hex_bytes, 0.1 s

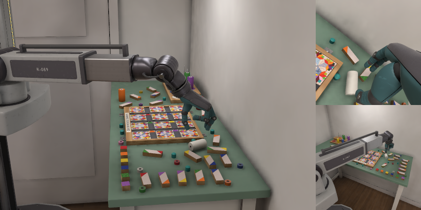R 134 471 1115, 0 100 0, 100 0 9, 50, tips 15 13 122, 23 78 123, 6 79 123, -9 31 78, -19 32 70. Base. Camera 557, 0 34 94, 100 0 0

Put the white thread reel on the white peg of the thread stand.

7FE7F87F38027F68E78157FF80C800800800800800800800800800800800800800800800800
